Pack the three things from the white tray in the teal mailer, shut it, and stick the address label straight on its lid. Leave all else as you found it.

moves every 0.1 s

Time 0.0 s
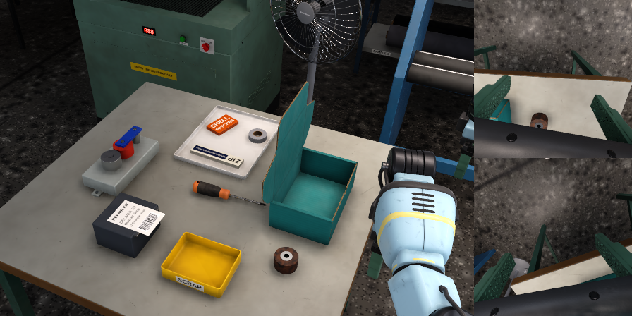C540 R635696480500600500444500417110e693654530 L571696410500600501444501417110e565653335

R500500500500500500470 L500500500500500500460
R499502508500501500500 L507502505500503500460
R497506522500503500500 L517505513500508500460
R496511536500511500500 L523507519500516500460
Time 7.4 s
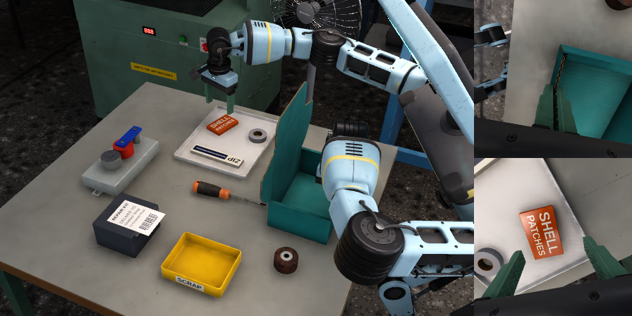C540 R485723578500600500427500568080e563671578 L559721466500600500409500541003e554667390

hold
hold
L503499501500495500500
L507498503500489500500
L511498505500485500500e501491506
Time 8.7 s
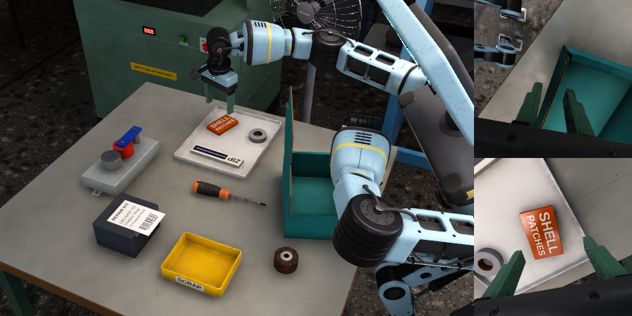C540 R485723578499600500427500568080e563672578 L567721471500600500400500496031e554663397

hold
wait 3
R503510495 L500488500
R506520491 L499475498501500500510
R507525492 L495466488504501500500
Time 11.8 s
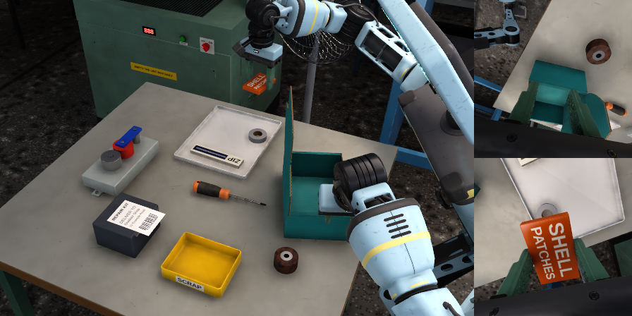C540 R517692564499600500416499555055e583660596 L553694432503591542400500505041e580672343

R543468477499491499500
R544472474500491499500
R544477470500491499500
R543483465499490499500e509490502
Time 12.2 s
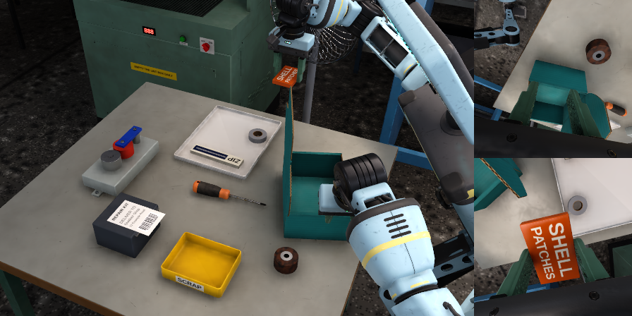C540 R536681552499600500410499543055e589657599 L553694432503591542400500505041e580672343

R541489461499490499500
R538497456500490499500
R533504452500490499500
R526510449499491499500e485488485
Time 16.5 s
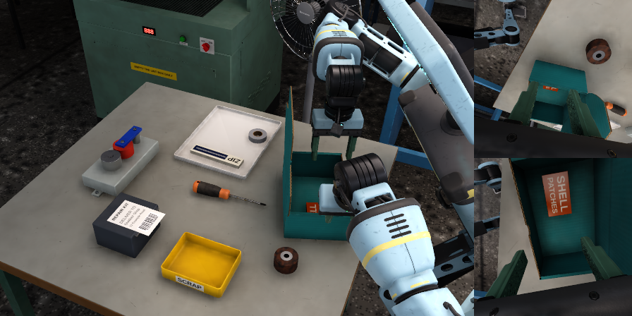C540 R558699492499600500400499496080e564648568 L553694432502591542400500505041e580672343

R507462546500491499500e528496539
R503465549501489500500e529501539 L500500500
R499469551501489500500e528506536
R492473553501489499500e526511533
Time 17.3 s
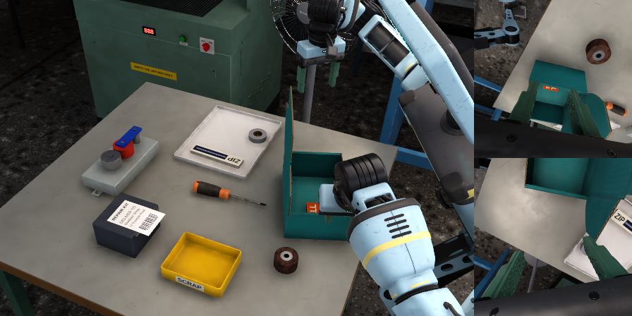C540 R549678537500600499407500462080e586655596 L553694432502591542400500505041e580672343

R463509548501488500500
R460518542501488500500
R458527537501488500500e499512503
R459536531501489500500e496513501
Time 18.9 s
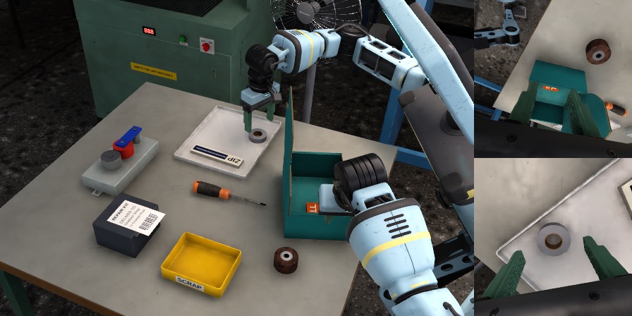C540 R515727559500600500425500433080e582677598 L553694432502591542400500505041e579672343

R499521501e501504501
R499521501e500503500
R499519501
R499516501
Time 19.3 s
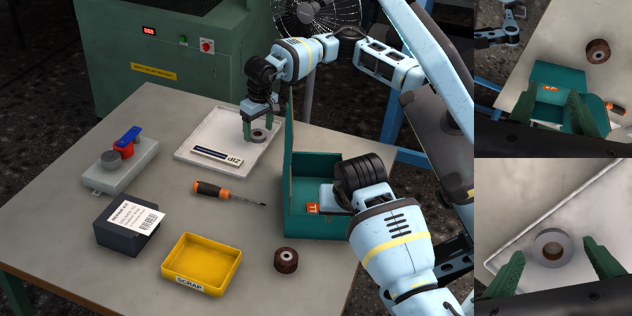C540 R515735559500600500425500433080e582679598 L553694432502591542400500505041e580672343

R500510501
hold
R500500500
R500499500500499500473
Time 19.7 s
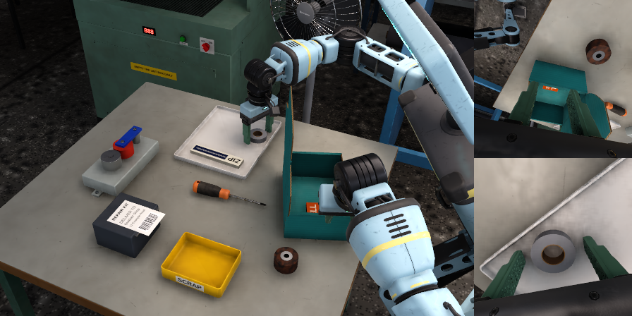C540 R515737560500600500425500433080e582680599 L553694432502591542400500505041e580672343

hold
R500500500500500500500
hold
hold
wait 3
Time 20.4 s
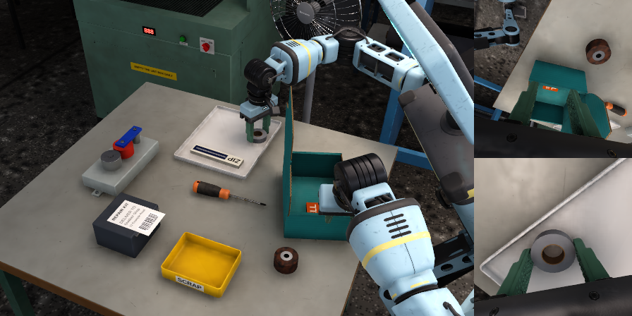C540 R515737560500600500426500433055e582680599 L553694432502591542400500505041e580672343

R499488501
R499473503
R498458508
R499449512500499500500
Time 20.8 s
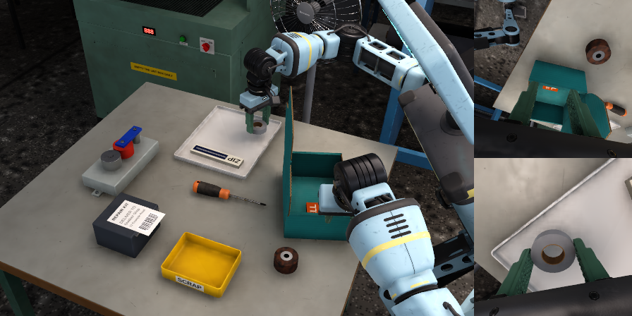C540 R514726561500600500426500433055e583677599 L553694432502591542400500505041e580672343

R503443512500498500500
R509443509500497500500e506478501
R518445502500497500500
R525447494500497499500
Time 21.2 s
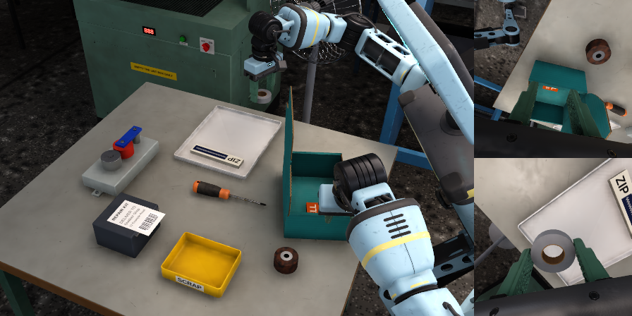C540 R519702565499600500428499430055e586668599 L553694432503591542400500505041e580672343

R532454485500496499500
R536461477500496500500
R539470469500496500500
R541477462500496499500
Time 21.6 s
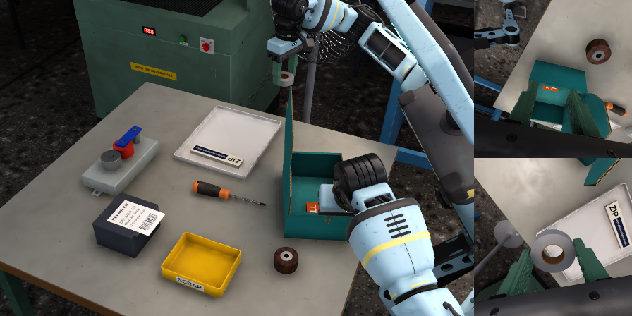C540 R534684556499600500433499426055e589663600 L553694432502591542400500505041e580672343

R540486457500495499500e499488496
R538493454500495499500e496486493
R536501451500496499500e491487490
R532509449499496499500e485490486
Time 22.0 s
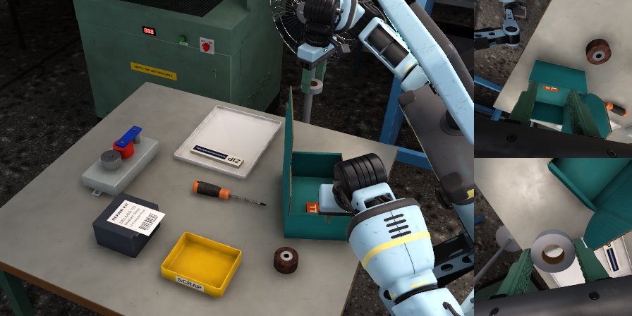C540 R551680536500600501438501421055e587657597 L553694432503591542400500505041e579672343

R526517448499496500500e481490482
R520525448499496500500
R512533450499496499500
R503540454499497499500
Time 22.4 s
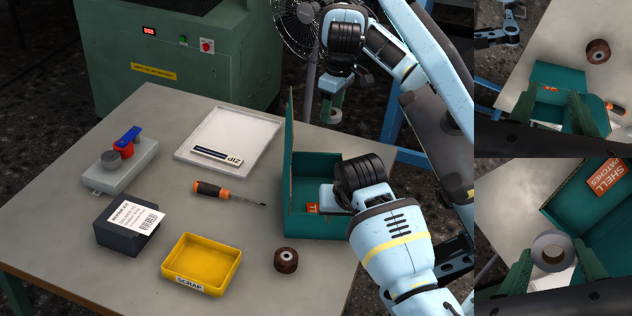C540 R560690515499600501443500418055e577654588 L553694432502591542400500505041e580672343

R493545461499498499500e471509472
R487546469499498499500
R487539480
R489529489
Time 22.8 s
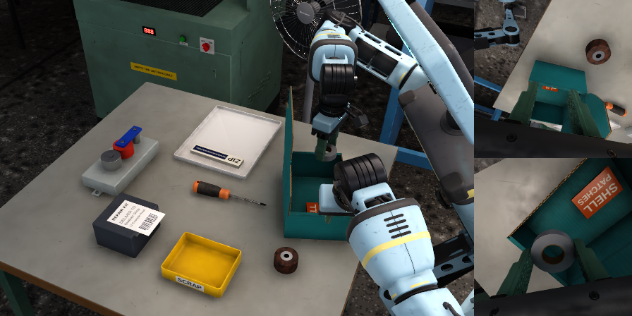C540 R556706502501600501445501416055e566660578 L553694432502591542400500505041e580672343

R494516496
hold
R500501499
hold
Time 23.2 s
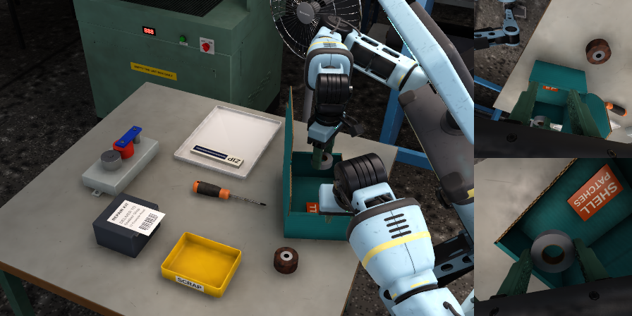C540 R554712500501600500445500416055e565662577 L553694432502591542400500505041e580672343

R500502500
R499513500
R498526500
R498536500e496516499
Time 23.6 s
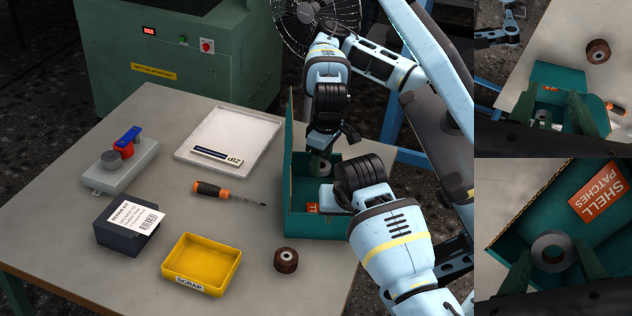C540 R554718500501600500445500416055e564665577 L553694432502591542400500505041e580672343

R498541499e496517500
R498537499
R499528500
R499519500
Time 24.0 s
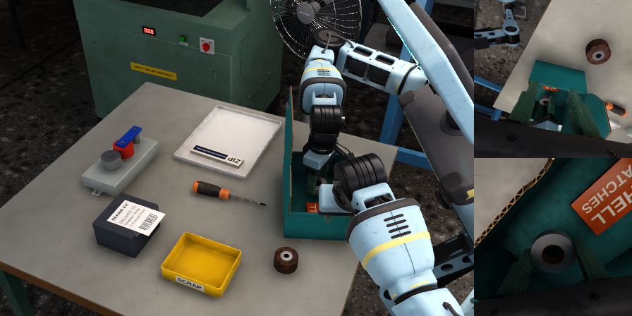C540 R553734500501600500445500416055e562672577 L553694432502591542400500505041e580672343

R500514500500500501515
R500508500
hold
hold
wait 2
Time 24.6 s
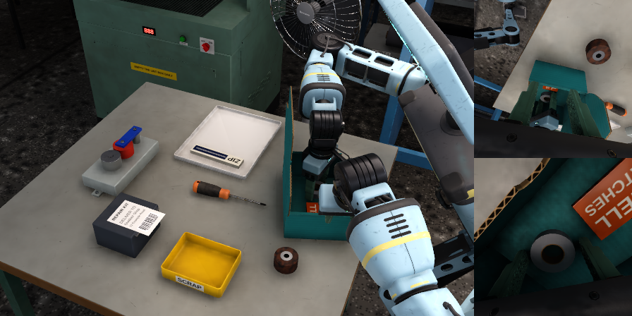C540 R553737500500600500445500416070e562675577 L553694432502591542400500505041e580672343

R500485500
R500470500
R501458500e504476501 Le499500500
R503452500e505473499
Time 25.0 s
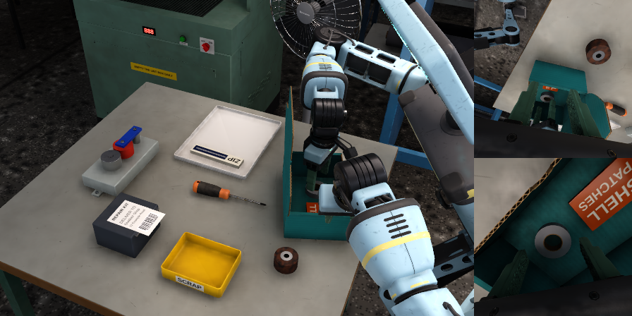C540 R553726500500600500445500416070e563669577 L553694432502591542400500505041e579672343

R506446500e507471500
R510442501e509470501
R511440502e510470500
R510441503500499499500e510472498
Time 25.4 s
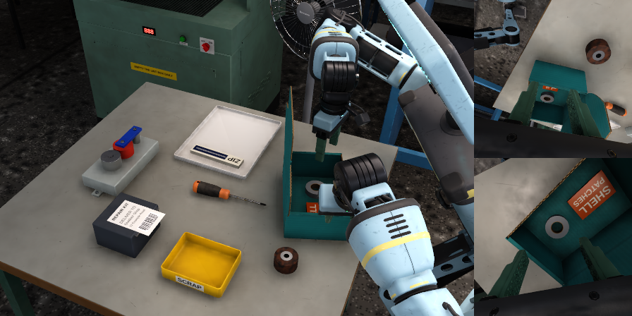C540 R557701501499600500445500416070e567656577 L553694432502591542400500505041e579672344

R506440504e510473497
R501440505500499500490e510474495
R495441507e508477493
R488442508500499500500e506479491
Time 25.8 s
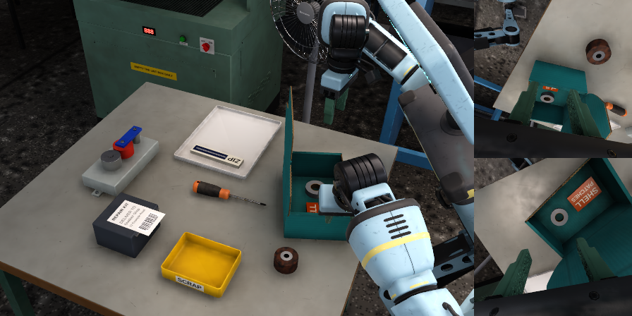C540 R558678503500600500447500415062e571645576 L553694432503591542400500505041e579672343

R477446511500498500500e503482488
R466454514e504482487
R455467516501499500500e506480487
R448479518501499500500e505481486
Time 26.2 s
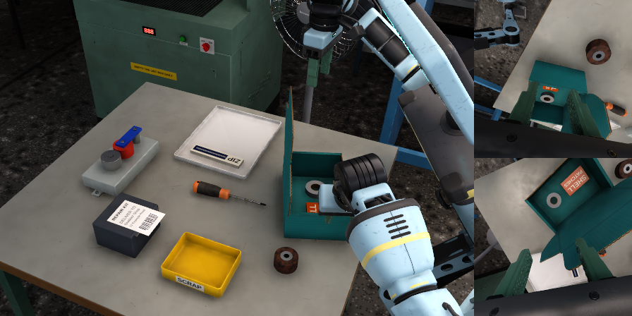C540 R544654509501600500449500414060e573636571 L553694432502591542400500505041e579672344

R443495520501498501500e498492487
R441510520e489504487
R443523520501499501500e484513489
R447531519500499501500e483517492
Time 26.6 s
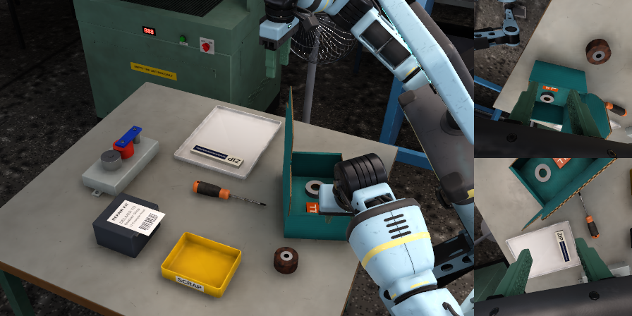C540 R520655517501600500451500413060e570636565 L553694432502591542400500505041e579672343

R452538518501499501500
R455543517501499501500
R459549517501498501500
R464552517
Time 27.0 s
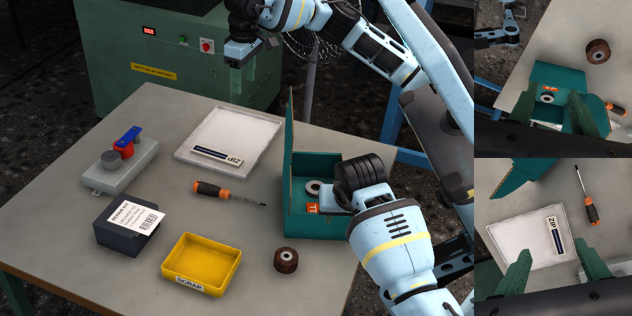C540 R501673524500600500453500412060e563645562 L553694432502591542400500505041e579672343

R469554516
R473555515500499500500
R477557514
R481558513501499501500
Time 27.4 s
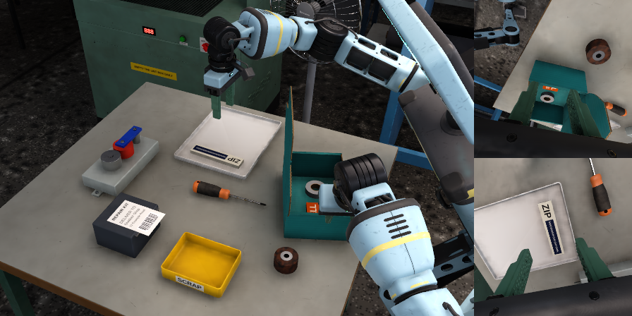C540 R489696530501600499454500411060e558658562 L553694432502591542400500505041e579672343

R486558513501499501500e495524505
R491555511
R495544508
R497531505
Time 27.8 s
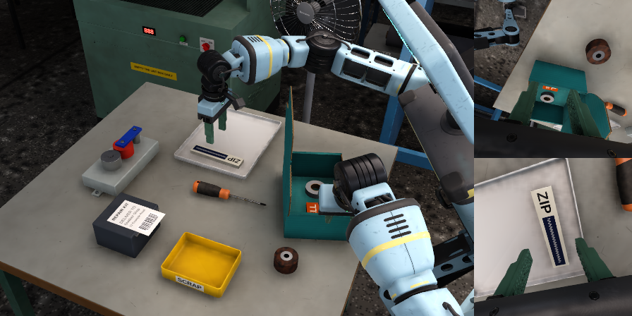C540 R484720535500600500454500411060e556668564 L553694432502591542400500505041e579672343

R499515502
hold
hold
R500500500
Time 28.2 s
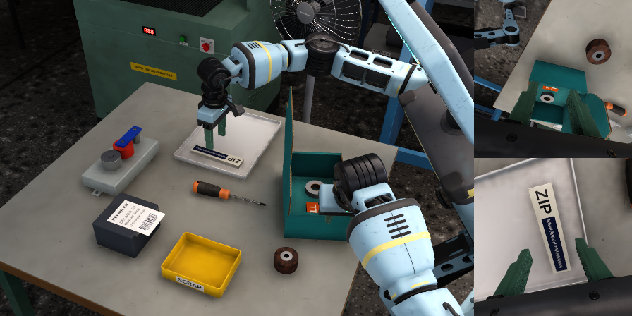C540 R484723535500600500455500411060e556670565 L553694432502591542400500505041e579672343

R500502500
R500509500
R500517500
R500522500500499500500
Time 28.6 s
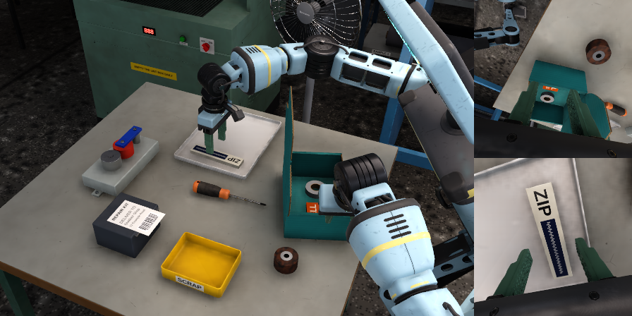C540 R484729535500600500455500411060e556672565 L553694432502591542400500505041e579672343

R501523500
R501522499
R500518499
R500510500
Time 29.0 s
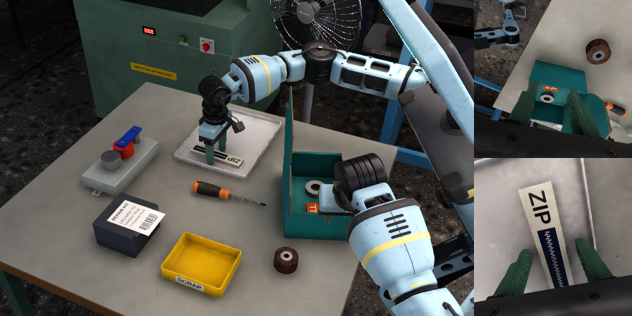C540 R484737535500600500455500411060e556676565 L553694432502591542400500505041e579672343

hold
R500500500
R500500500500500500473
hold
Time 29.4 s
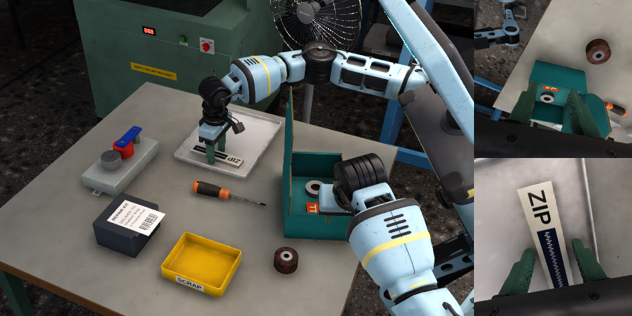C540 R484737535500600500455500411044e556677565 L553694432502591542400500505041e579672343

hold
hold
hold
hold
R500487499
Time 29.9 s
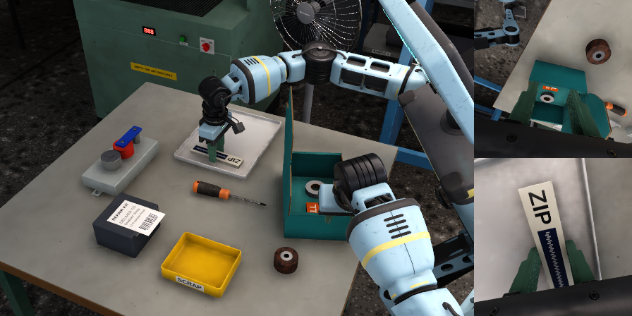C540 R484737535500600500455500411035e556677565 L553694432502591542400500505041e579672343

R499472499
R498457496500501500500
R499448494500502500500
R500442492500504500500
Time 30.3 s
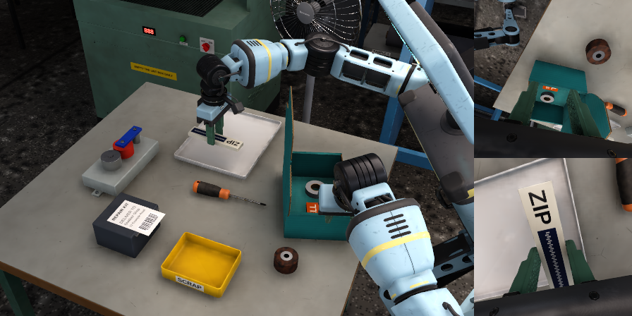C540 R484717533500600500453500412035e556669564 L553694432502591542400500505041e579672343

R503441492500507500500e501470488
R506441491500509500500e503469488
R509441491500510500500e504470488
R513442490500511500500
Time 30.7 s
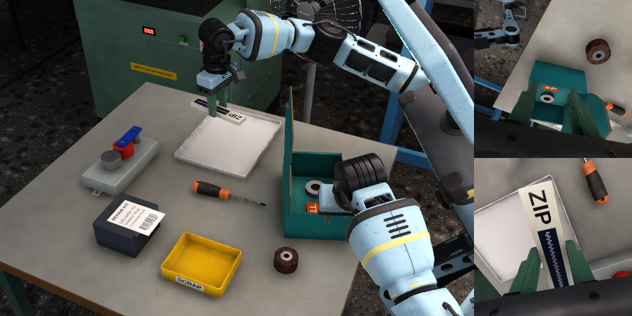C540 R487691530500600500442500419035e557656559 L553694432502591542400500505041e579672344

R517444490500512500500
R521445489500512500500
R525447488500513500500
R531451487500513499500
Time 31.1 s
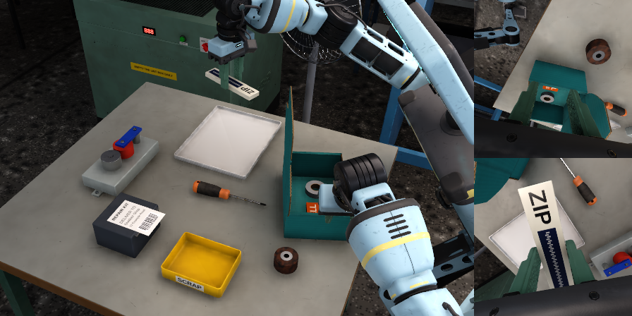C540 R497667525500600500427500432035e561644556 L553694432502591542400500505041e579672344

R536455487500514499500
R541460486500515500500e519476510
R546467485500515500500e524474513
R551476483500514499500e524479516
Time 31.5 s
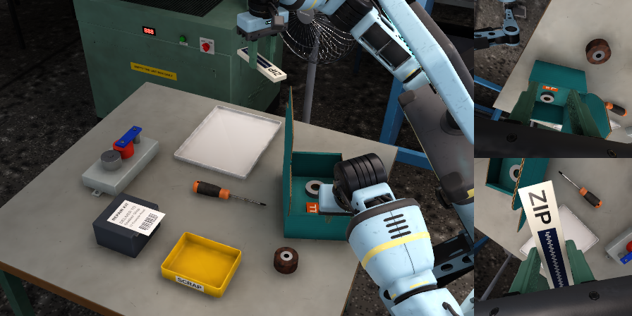C540 R516651518500600501414500449035e569633560 L553694432503591542400500505041e579672343

R554486482499515499500e522486519
R554499480499515500500e520491521
R553511479499515499500e516497520
R550523478500514499500e508505518
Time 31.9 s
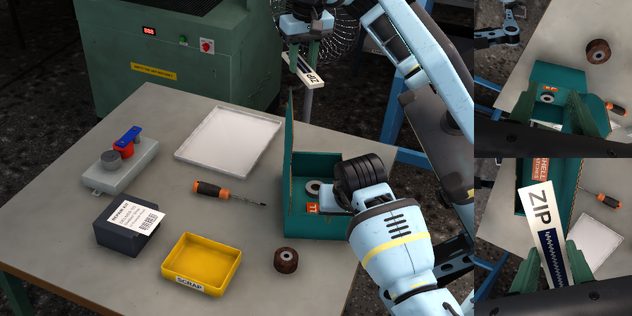C540 R540652510499600500405500470035e578629568 L553694432502591542400500505041e579672343

R544534478500514499500e494517514
R535543478499513499500e487523510
R527549478499512499500e483525505
R519554478499511499500e483522500
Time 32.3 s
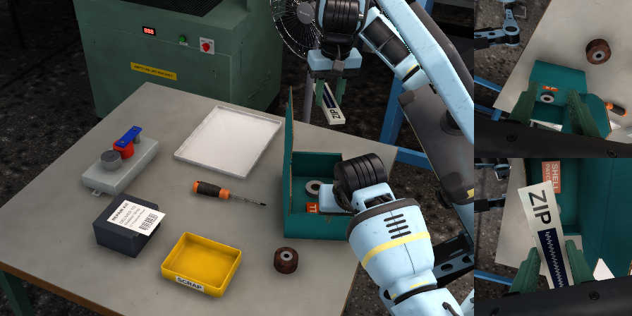C540 R553668502500600501401500486035e574637573 L553694432502591542400500505041e579672343

R513556478499511499500
R506557480500510499500
R500557481500508500500
R494556482499506500500e483518488
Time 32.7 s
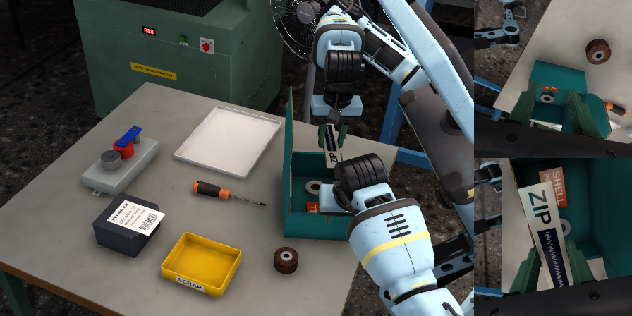C540 R556696492500600501400500502035e567645569 L553694432502591542400500505041e579672343

R491552484499504500500e484518487
R491541488e487516489
R493528492500501500500
R496514497
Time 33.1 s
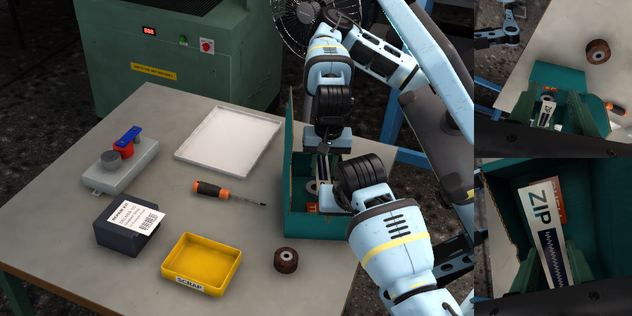C540 R552712487501600501400501506035e561652564 L553694432502591542400500505041e579672343

hold
hold
hold
hold
hold
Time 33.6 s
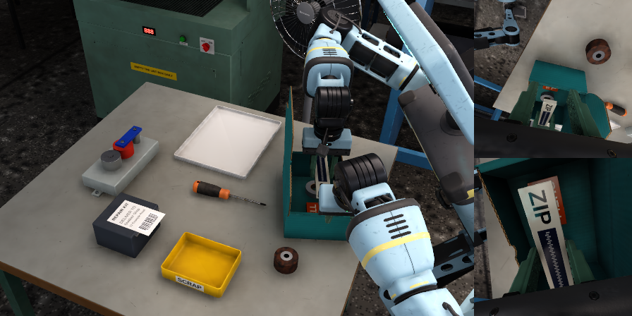C540 R552713487500600500400500506035e561652564 L553694432502591542400500505041e579672344

R500511500
R500523500
R500532500
R501535500
